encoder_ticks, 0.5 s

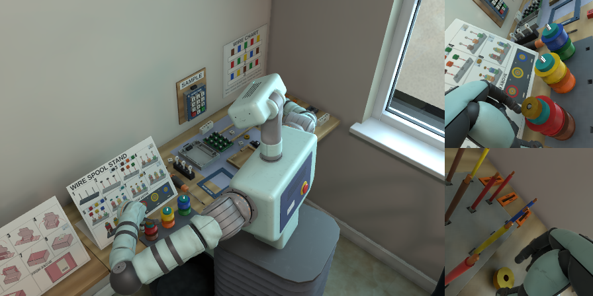R joints 9 57 8 56 43 -84 104, 319 -750 29, 0 0 -100, -17 -99 0, 25, tips 13 13 104, 13 65 105, 5 37 63. L joints 43 69 -57 118 82 -51 14, 416 187 114, -1 1 -100, -56 83 1, 29, tips 13 -12 104, 13 -69 106, 6 -37 62. Torso joints 289. Base. Camera -379 940 1441, 39 -63 -67, -85 -52 0
2153,2691,2140,2684,2534,1091,3226,25,13,13,104,13,65,105,5,37,63,2540,2833,1403,3386,2980,1471,2209,29,13,-12,104,13,-69,106,6,-37,62,289,0,0,2048

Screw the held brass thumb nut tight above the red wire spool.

2153,2691,2140,2684,2534,1090,3227,25,12,13,105,13,66,105,5,37,63,2505,2789,1424,3465,2767,1358,2581,19,13,-20,105,14,-62,105,6,-37,62,289,0,0,2048
